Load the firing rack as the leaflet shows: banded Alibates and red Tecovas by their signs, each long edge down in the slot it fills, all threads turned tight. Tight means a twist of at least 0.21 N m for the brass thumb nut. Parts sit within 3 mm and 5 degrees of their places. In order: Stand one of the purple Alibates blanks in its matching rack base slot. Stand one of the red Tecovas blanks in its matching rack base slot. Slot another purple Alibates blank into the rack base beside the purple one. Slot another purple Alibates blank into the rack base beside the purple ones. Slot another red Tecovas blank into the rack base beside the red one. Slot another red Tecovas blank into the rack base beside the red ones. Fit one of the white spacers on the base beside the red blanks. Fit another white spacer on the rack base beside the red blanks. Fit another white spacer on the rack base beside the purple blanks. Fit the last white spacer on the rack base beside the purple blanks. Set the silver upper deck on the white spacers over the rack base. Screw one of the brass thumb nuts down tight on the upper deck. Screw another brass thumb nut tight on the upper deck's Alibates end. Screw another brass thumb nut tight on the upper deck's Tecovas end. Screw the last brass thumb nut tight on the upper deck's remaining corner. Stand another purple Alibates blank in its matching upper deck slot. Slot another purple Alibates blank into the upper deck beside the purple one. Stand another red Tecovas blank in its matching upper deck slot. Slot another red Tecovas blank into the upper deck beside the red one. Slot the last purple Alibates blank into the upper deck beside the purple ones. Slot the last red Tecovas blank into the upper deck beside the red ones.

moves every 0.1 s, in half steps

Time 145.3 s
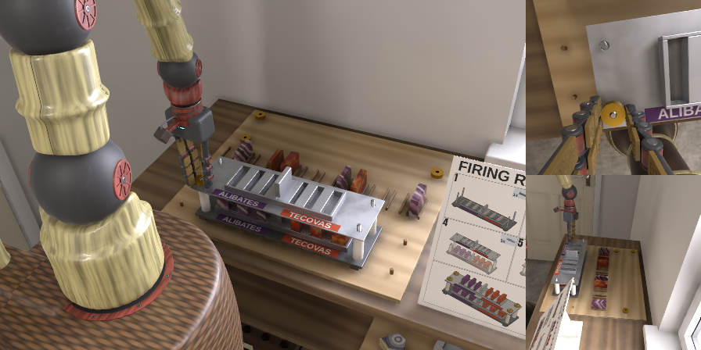C539 R448707505500600500580500440027e441542462

R504496497502578501500
R504496497500580500500
R504496497500580500500
R502496497500578500500
R500496496501578498500
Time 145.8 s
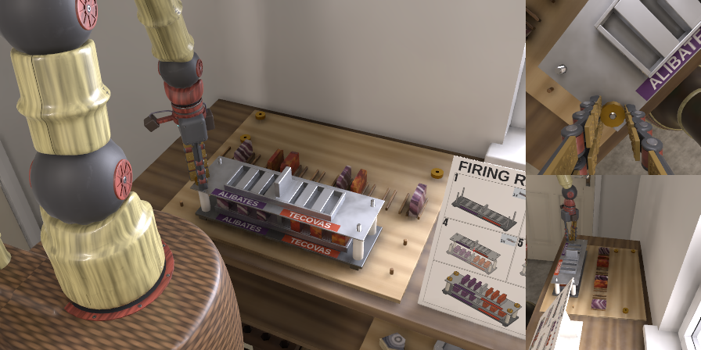C539 R448707505500600500522500403027e441542462

R502498497501572498500
R504498497502546501500
hold
R505496496500508500500
hold
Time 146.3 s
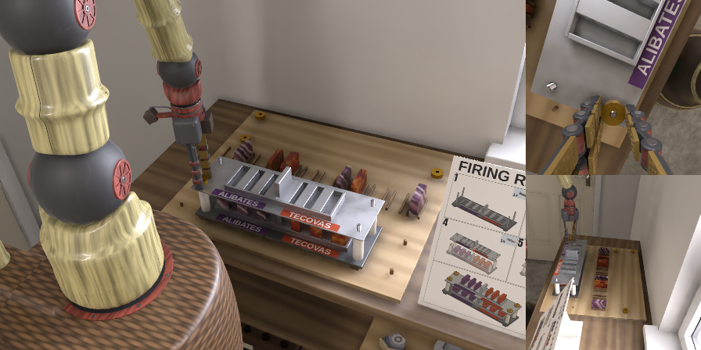C539 R448707505500600500496500400026e441542462

hold
R505496496500522500500
R505496496500542500500
R505496496500552500500
R505496496500550500500
